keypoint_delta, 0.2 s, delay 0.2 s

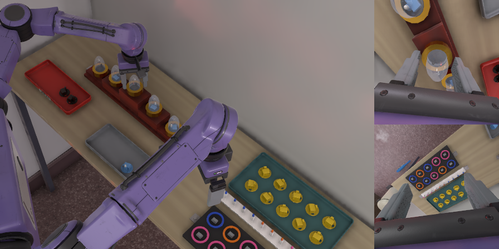R 80 908 533, 0 100 0, -34 0 94, 94. L -121 1202 1077, 0 100 0, -98 0 -18, 58. Base. Camera 1323, 4 80 60, 100 -5 0

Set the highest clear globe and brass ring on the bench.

R500500500 L500500499507500502492500499 B500500500
